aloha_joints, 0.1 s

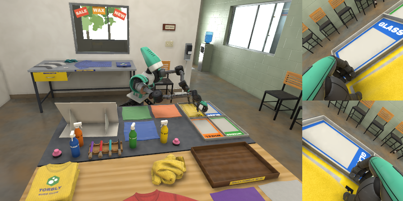R joints 96 27 -59 49 88 -70 -24, 732 -155 57, -6 11 -99, 74 67 3, 34, tips 15 22 124, 21 71 125, 4 71 126, -13 72 121, -28 74 109. L joints 124 16 -106 92 68 -85 112, 608 5 54, 9 -9 -99, -84 -54 -3, 34, tips 15 -22 124, 21 -71 125, 4 -71 125, -13 -71 121, -28 -73 109. Torso joints 133. Base. Camera 929 -1701 806, -38 83 -41, 90 43 4
[2.159, 0.287, -1.843, 1.606, 1.180, -1.488, 1.954, 0.35, 0.015, -0.022, 0.124, 0.021, -0.071, 0.125, 0.004, -0.071, 0.125, -0.013, -0.071, 0.121, -0.028, -0.073, 0.109, 1.676, 0.465, -1.038, 0.863, 1.531, -1.223, -0.419, 0.35, 0.015, 0.022, 0.124, 0.021, 0.071, 0.125, 0.004, 0.071, 0.126, -0.013, 0.072, 0.121, -0.028, 0.074, 0.109, 0.133, 0.000, 0.000, 0.000]

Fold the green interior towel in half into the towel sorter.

[2.178, 0.289, -1.819, 1.604, 1.199, -1.513, 1.934, 0.41, 0.015, -0.019, 0.124, 0.021, -0.074, 0.125, 0.004, -0.075, 0.125, -0.013, -0.074, 0.121, -0.028, -0.077, 0.109, 1.700, 0.467, -1.030, 0.866, 1.529, -1.251, -0.406, 0.40, 0.015, 0.019, 0.124, 0.021, 0.074, 0.125, 0.004, 0.074, 0.126, -0.013, 0.075, 0.121, -0.028, 0.077, 0.109, 0.133, 0.000, 0.000, 0.001]
